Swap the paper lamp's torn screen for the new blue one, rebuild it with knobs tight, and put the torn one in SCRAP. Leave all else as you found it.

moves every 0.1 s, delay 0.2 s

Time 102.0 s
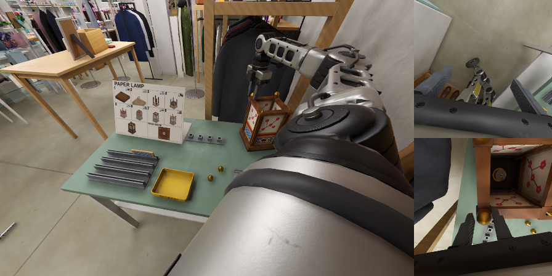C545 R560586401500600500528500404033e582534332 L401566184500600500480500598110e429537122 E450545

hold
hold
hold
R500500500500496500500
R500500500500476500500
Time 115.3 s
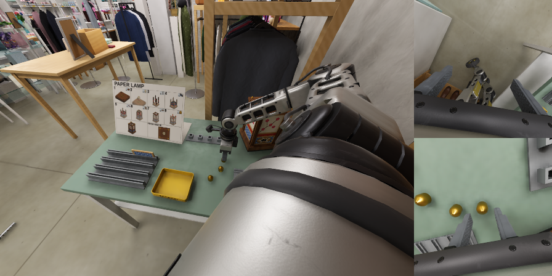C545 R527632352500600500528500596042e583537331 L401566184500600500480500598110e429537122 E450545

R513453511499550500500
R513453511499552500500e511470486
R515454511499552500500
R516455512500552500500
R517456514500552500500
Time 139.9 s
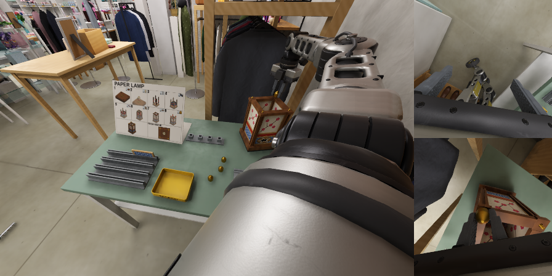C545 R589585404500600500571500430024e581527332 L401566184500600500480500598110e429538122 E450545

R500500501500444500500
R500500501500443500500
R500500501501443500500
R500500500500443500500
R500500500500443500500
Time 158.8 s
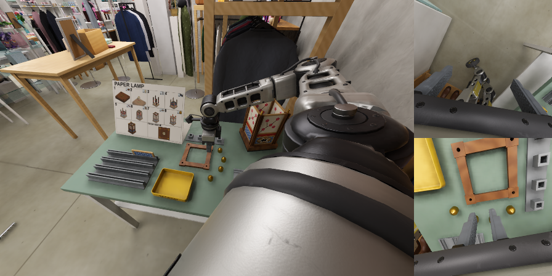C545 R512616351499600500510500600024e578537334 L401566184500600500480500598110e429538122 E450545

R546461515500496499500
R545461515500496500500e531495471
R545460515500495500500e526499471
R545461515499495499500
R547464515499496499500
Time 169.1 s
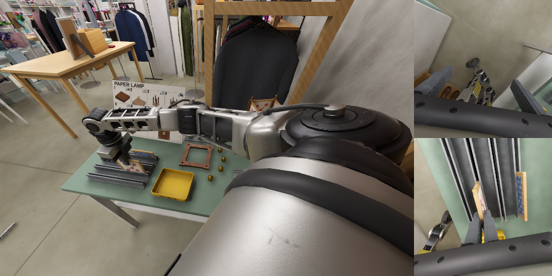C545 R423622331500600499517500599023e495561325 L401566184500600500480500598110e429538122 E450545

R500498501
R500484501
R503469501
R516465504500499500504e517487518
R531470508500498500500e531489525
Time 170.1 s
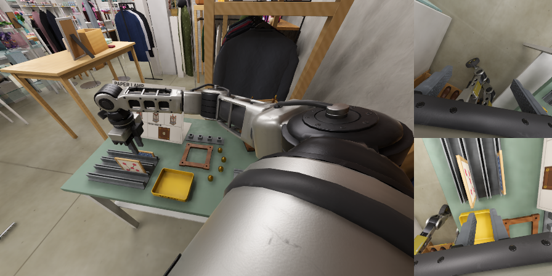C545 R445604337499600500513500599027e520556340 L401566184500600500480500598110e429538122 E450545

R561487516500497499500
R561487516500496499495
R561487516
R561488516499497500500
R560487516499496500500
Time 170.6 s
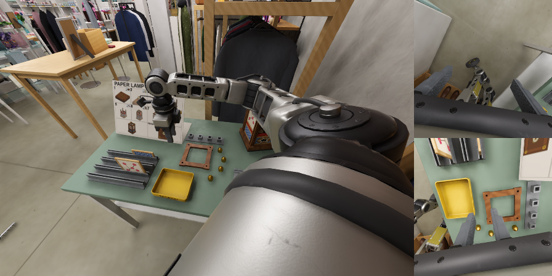C545 R477597345500600500507500600024e552550343 L401566184500600500480500598110e429538122 E450545

R560487516500496499500
R560487516500497499500
R560487516500497500500
R560487516500497500500
R560487516500497499500e537471468
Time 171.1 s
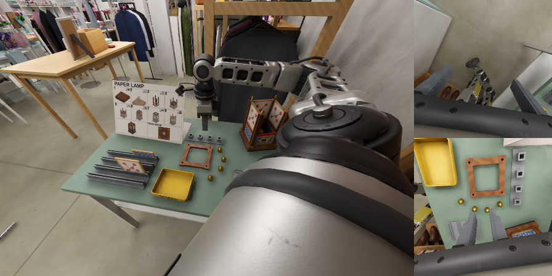C545 R509590354500600500501500600024e581534332 L401566184500600500480500598110e429538122 E450545

R560487516499497499500e530475468
R560487517500497500500
R560488516500497500500
R560489516500497500500
R560492516500497499500
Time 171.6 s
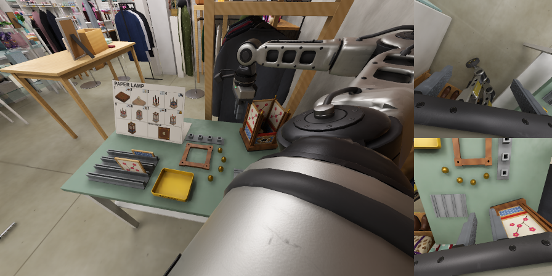C545 R542583362500600500495500600024e598520314 L401566184500600500480500598110e429538122 E450545

R560496517500497499500
R559499516500497500500
R548500512500497500500
R534500509
R517500505
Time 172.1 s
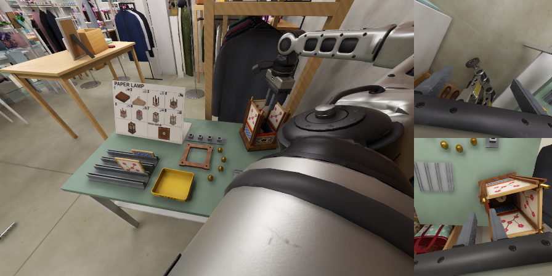C545 R574580371499600499490501600024e602515305 L401566184500600500480500598110e429538122 E450545

R506500502
hold
hold
R499513500e501506501
R499527500501499499500
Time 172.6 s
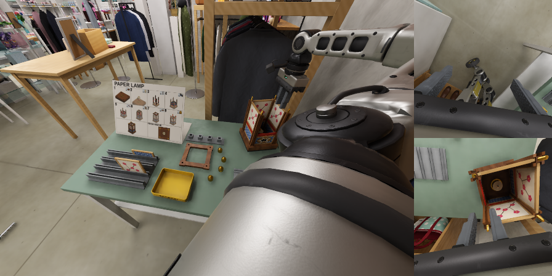C545 R580580372500600500489500599024e602515305 L401566184500600500480500598110e429538122 E450545

R498539500
R499545500500500500500
R499548500
R500548500
R501544500
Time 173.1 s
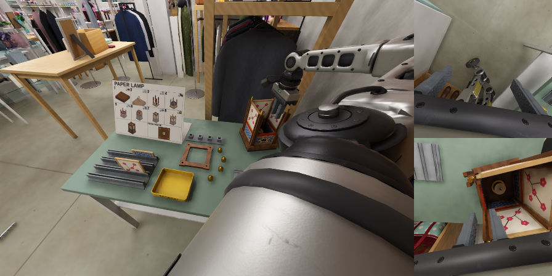C545 R580598372500600500489500599024e601520309 L401566184500600500480500598110e429538122 E450545

R500538500
R500531500
R500524499
R500513500
hold
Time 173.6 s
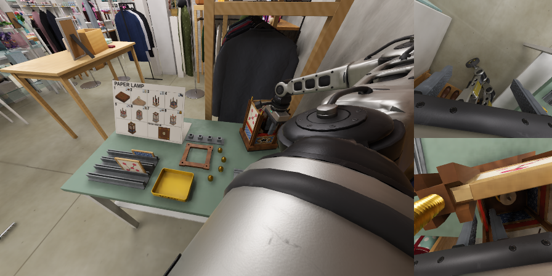C545 R580619372500600500488500599024e598524315 L401566184500600500480500598110e429538122 E450545

hold
R500499500500500500476
hold
hold
R500500500
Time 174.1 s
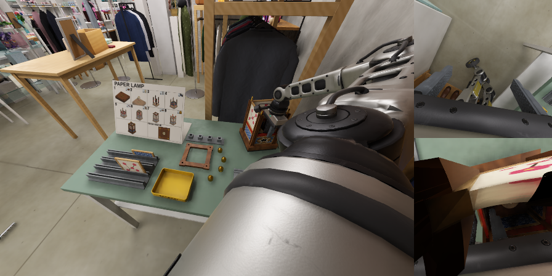C545 R580621372500600500488500599005e597525316 L401566184500600500480500598110e429538122 E450545

R500498500
R500485500
R500471500
R501462499
R500459500
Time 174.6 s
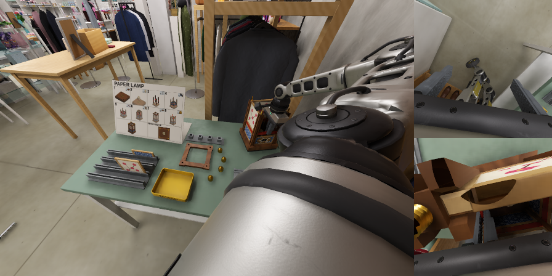C545 R580614372500600500489500599005e599523313 L401566184500600500480500598110e429538122 E450545

R500459500
R500459500e506495488
R500459500
R500460500
R500466500
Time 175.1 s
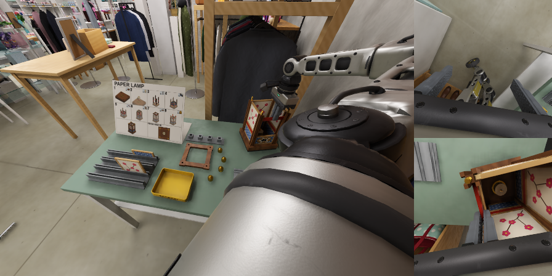C545 R580592372500600500489500599005e602518306 L401566184500600500480500598110e429538122 E450545

R500473500
R500485500
hold
hold
hold
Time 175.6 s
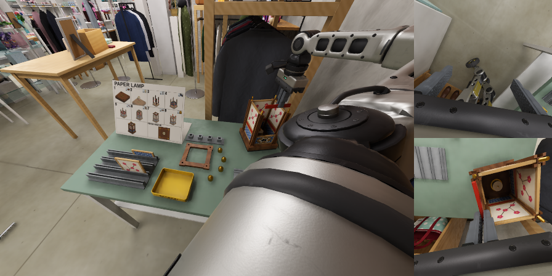C545 R580580372500600500488500599005e603516304 L401566184500600500480500598110e429538122 E450545

hold
R492497488500502500500
R482496475500504500500
R475502464500505500500
R472512459500505500500
R474526461500506500500
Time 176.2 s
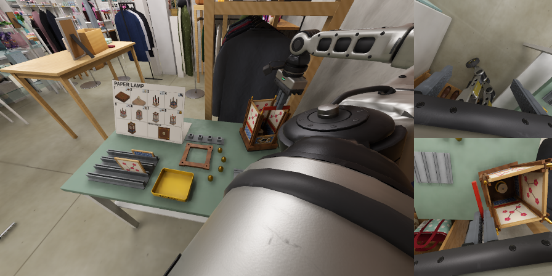C545 R573580363501600500493500600005e605514299 L401566184500600500480500598110e429538123 E450545

R477538466499506501500
R480545471499506501500e500505504
R482548475500506500500e498508511
R484549477500506500500
R485550477500505500500
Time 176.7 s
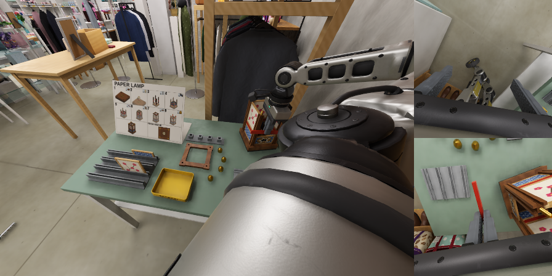C545 R561600346501600500505500600005e605514298 L401566184500600500480500598110e429538122 E450545

R485550479500505501500
R486550480500505501500
R488546483500505500500
R491540486500504500500
R495532492
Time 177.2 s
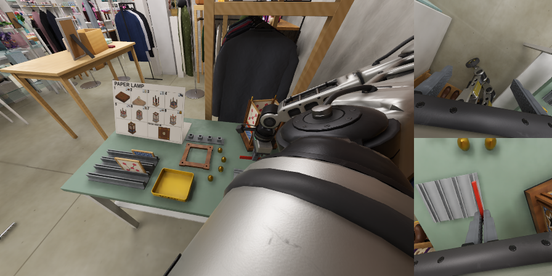C545 R554627335500600500514500599005e599521312 L401566184500600500480500598110e429538122 E450545

R498524497500501500500
R500513499
hold
hold
hold
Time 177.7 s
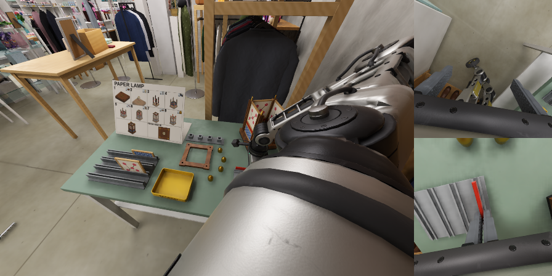C545 R552638332500600500516500599005e595526319 L401566184500600500480500598110e429538122 E450545

R500503501
R500506500
R501507500
R501506500
hold
R500501500
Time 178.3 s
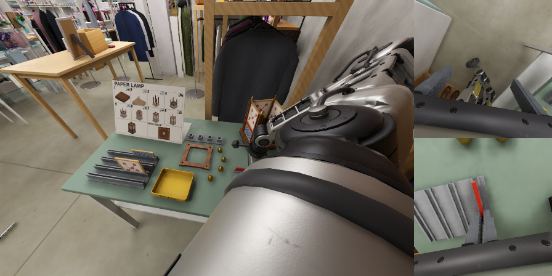C545 R553640333500600500516500599005e594527321 L401566184500600500480500598110e429538122 E450545

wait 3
R500501499
R500505499
R500507500
R501505500
hold
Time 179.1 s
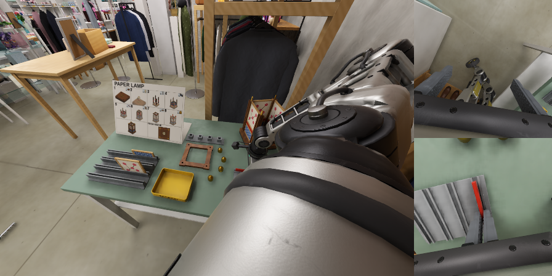C545 R553642332500600500516500599005e593528322 L401566184500600500480500598110e429538122 E450545

hold
hold
R500500500500501500518
hold
R500500500500500500500
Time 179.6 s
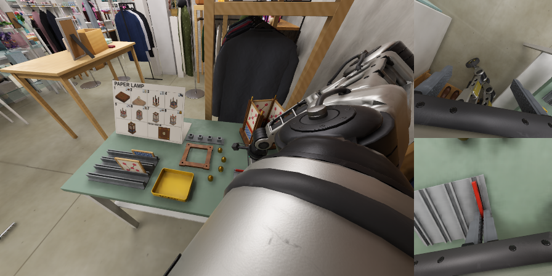C545 R553643332500600500517500599022e593529322 L401566184500600500480500598110e429538122 E450545

hold
R500492500e506498493
R500477501
R502463505500499500500
R507455510500497500504
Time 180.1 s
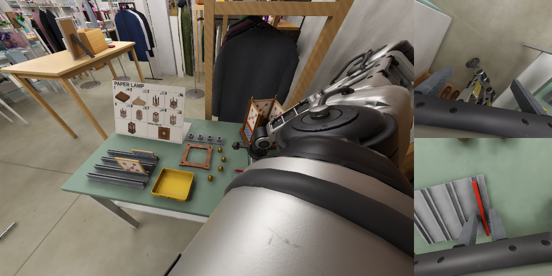C545 R553638332500600500517500599023e595527319 L401566184500600500480500598110e429538122 E450545

R511452516500495500500e518477468
R513449519500494500500e515481468
R514448521500494500500e512484470
R514448522500494500500e509487474
R515448524500494500500e506492480
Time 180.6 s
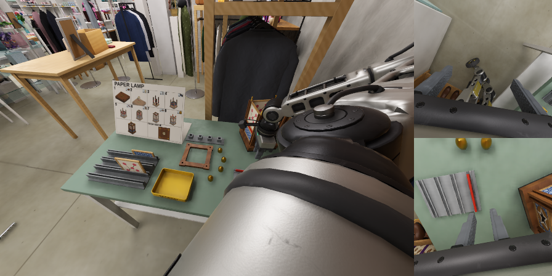C545 R559612341500600500508500600027e604516303 L401566184500600500480500598110e429538122 E450545

R517449525500494500503
R518451528500494500500
R520455531500494500494
R524465536500494500500
R528479543500494500500
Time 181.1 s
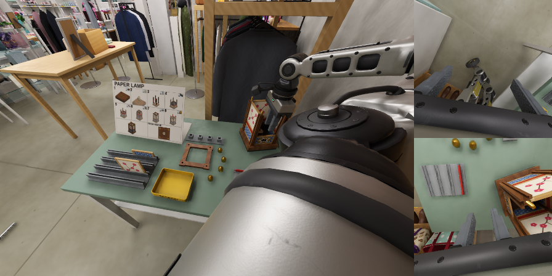C545 R568586354500600500497500600025e606512296 L401566184500600500480500598110e429538122 E450545

R527491541500495500500
R521498532500496499500
R513500520
R506500509
hold
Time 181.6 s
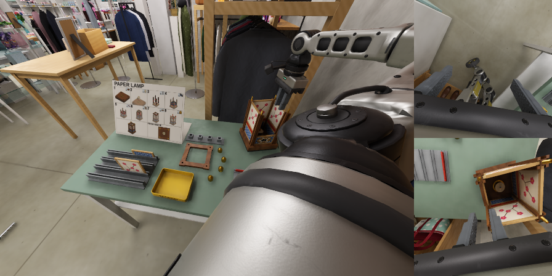C545 R579580372500600500489500599024e603515304 L401566184500600500480500598110e429538122 E450545

hold
R500500501500500500500
hold
R500500500
R500506500
R500517500500499500500
